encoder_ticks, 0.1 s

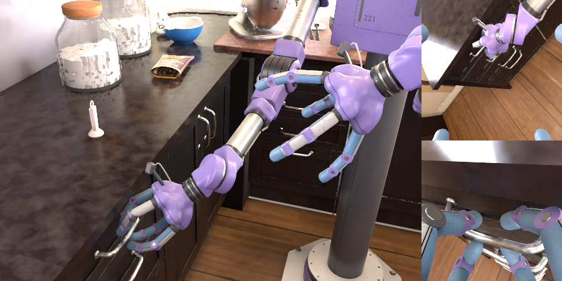R joints 43 -3 32 -51 -48 -115, 870 -359 794, 67 -54 -51, -63 -4 -78, 42, tips 0 -31 179, 28 0 178, 0 31 179, -31 0 179. L joints 51 -8 75 89 -130 78, 731 -5 1137, 17 -73 -67, -98 -16 -7, 195, tips 0 110 179, 110 0 179, 0 -110 179, -110 0 179. Camera 1448 279 1555, -71 -48 -51, -56 83 0
2536,2008,2410,1470,1500,743,42,0,-31,179,28,0,178,0,31,179,-31,0,179,2624,1958,2905,3056,566,2938,195,0,110,179,110,0,179,0,-110,179,-110,0,179

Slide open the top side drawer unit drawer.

2535,2011,2412,1476,1506,733,33,0,-26,179,25,0,179,0,26,179,-25,0,179,2623,1958,2906,3057,566,2938,195,0,110,179,110,0,179,0,-110,179,-110,0,179
